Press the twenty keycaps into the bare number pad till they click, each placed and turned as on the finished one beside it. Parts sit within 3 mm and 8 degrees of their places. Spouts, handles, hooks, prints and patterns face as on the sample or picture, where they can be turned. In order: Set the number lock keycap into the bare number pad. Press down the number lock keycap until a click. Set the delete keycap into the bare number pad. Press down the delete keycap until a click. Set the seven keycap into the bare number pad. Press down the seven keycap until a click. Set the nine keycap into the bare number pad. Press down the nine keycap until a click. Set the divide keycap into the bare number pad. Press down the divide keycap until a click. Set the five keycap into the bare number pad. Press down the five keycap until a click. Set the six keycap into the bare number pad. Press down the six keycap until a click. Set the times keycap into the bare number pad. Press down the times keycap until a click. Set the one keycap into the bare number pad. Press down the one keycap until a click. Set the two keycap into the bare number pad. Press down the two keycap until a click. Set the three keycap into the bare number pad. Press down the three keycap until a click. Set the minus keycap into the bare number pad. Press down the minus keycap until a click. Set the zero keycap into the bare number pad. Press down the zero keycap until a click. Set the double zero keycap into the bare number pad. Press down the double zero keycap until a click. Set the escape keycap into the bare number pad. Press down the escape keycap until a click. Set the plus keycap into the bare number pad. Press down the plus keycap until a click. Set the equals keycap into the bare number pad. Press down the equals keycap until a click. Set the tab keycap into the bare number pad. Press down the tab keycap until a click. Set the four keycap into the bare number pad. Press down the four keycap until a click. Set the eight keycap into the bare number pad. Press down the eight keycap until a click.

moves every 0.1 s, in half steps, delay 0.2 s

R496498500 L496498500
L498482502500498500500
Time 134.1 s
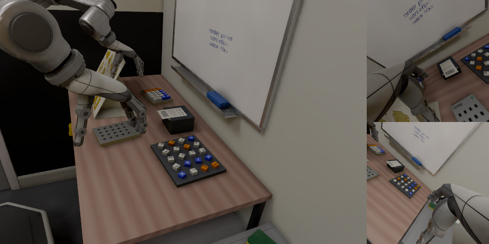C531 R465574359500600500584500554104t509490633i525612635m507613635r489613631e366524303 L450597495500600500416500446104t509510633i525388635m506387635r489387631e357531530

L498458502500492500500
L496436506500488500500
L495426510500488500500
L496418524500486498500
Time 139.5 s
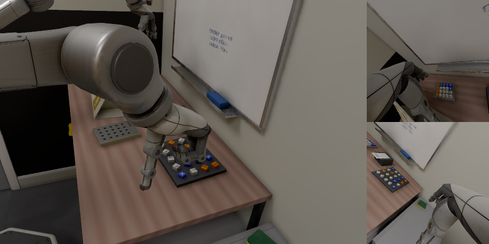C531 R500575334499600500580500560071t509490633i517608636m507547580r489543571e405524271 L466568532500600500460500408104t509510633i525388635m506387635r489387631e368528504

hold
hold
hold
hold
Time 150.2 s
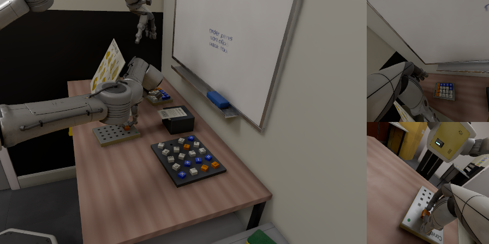C531 R451646477495600495413493452005t517535622i519565624m507547571r489545564e454586412 L465568533500600500461500408104t509510633i525388635m506387635r489387631e368528504

Rt500499500i500501500
R498498496
R498494496t500498500i500502500
R498488496t499495500i499505500m500500504r500499503
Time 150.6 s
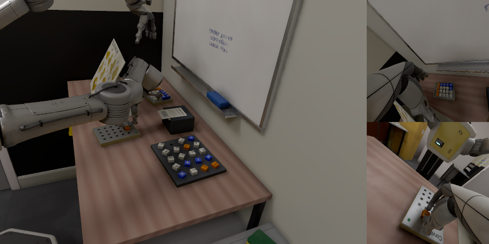C531 R451647477495600495413493452006t517535623i519565624m507547571r489545564e454586412 L465568533500600500461500408104t509510633i525388635m506387635r489387631e368528504

R500486500502500496500t499496500m500500506r500499505
R506484504509500489500m500500506r500499505
R510490507513500481500m500500504r500500504
R511496509516500477500m500500503e515484485
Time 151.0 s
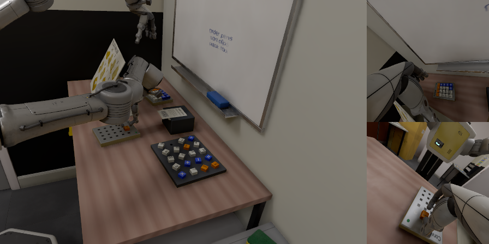C531 R451645477496600495413494452012t516531622i518570624m507547575r489544567e454585412 L465568533500600500461500408104t509510633i525388635m506387635r489387631e368528504

R508506507513500481500e511490491
R504514502r500500501
R500522498
R500526498
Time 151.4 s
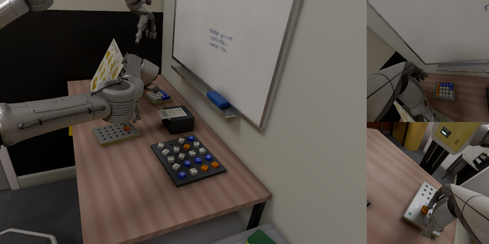C531 R454645479510599505413511452013t516530622i518571624m507547580r489544571e458582408 L465567533500600500461500408104t509510633i525388635m506387635r489387631e367527504

R500528498
Ri498506504
R502520498i498508505
Ri498509506
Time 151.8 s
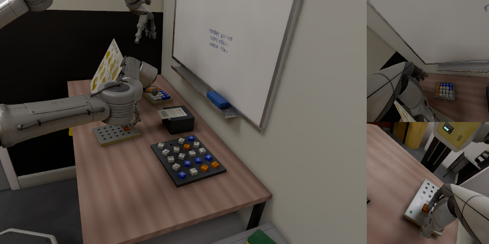C531 R454647480511599506413512452010t516530622i519566620m507547580r489543571e458584408 L465567532500600500461500408104t509510633i525388635m506387635r489387631e368528504

Ri498510507
R504508496502502498500i497511507
R507486492502506498500i497512508
R526472478500524500500i497513507
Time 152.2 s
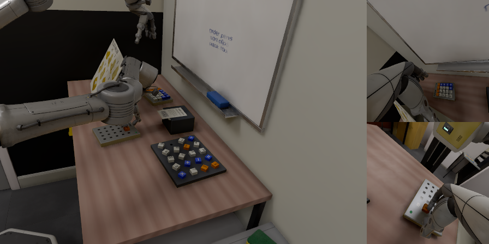C531 R454647480510599505413511452011t516530622i519566620m507547580r489543571e457584408 L465568532500600500461500408104t509510633i525388635m506387635r489387631e368528504

R553468456500554502500i498511504e549486431
R579472433502580504500i500500499e568488392
R596478418504596504500i501493497e574490365 Le508508497
R604484415504604506500i501493497e565492350
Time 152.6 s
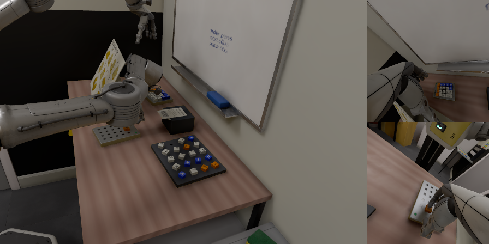C531 R460643476511599503405512470017t516530622i516579628m507547580r489543571e463582401 L465568533500600500461500408104t509510633i525388635m506387635r489387631e368528504

R606490415504608506500i501495498e551492347
R608490415506608504500
R606492413506608502500i500499499
R606494413506608502500
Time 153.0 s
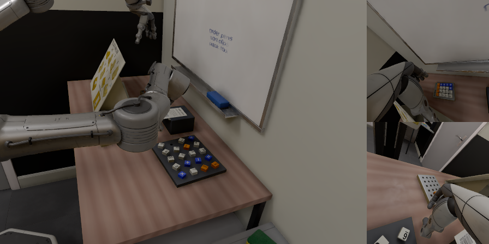C531 R481640459508600497409509541014t516530622i517572624m507547580r489543571e477579370 L465568532500600500461500408104t509510633i525388635m506387635r489387631e368529503

R606496415506608500500e498476378
R606500415506608498500e491468393
R604502415506608498500e488474411
R598506421506600496500e487482431
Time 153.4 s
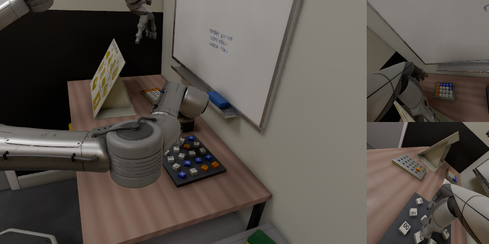C531 R503639441504600496465505593014t516530622i518571624m507547580r489543571e480575341 L465567532500600500461500408104t509510633i525388635m506387635r489387631e368528503

R587506430504590496500e489496451
R568508447504572496500e494508472
R545512465502548496500
R521510481500524496500
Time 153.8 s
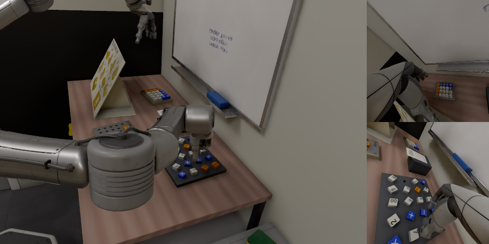C531 R524640425502600497535502594014t516530622i518571624m507547580r489543571e477570325 L465567532500600500461500408104t509510633i525388635m506387635r489387631e368528503

R507502492500510496500
hold
R498498500
hold
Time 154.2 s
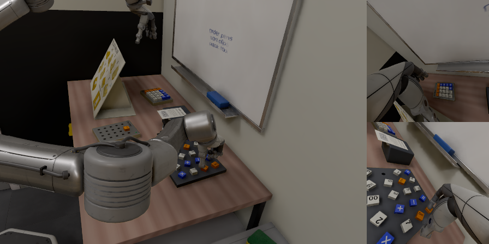C531 R530642420503600498556500583014t516530622i518571624m507547580r489543571e476572322 L465568532500600500461500408104t509510633i525388635m506387635r489387631e368528503

hold
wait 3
R496496502
R496496504
hold
